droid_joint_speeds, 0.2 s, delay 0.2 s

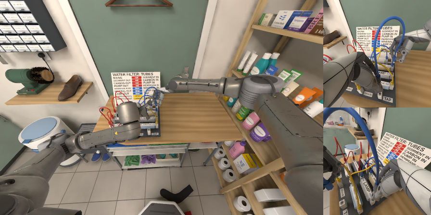R joints 83 33 -84 82 103 -36 19, 689 79 1042, -33 27 -91, 69 73 -3, 0, tips 18 39 122, 19 63 123, 7 48 67, -11 47 60. L joints 38 41 -53 136 14 -102 119, 567 122 1059, 26 -41 -88, -81 -59 4, 1, tips 18 -39 122, 19 -63 124, 7 -49 68, -11 -47 60. Torso joints 830. Base. Head 3 43. Camera 139 8 1533, 72 4 -69, 6 -100 0

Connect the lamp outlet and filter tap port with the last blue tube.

[-0.18, -0.14, -0.02, -0.20, -0.02, 0.08, -0.18, 1.00, 0.000, 0.005, 0.000, 0.000, 0.000, 0.000, 0.000, 0.000, 0.000, 0.000, 0.000, 0.000, -0.23, -0.06, -0.14, -0.29, -0.30, 0.35, 0.02, 1.00, 0.000, 0.000, 0.000, 0.000, 0.000, 0.000, 0.000, 0.000, 0.000, 0.000, 0.000, 0.000, -0.004, 0.000, 0.000, 0.00, 0.00, 0.00]
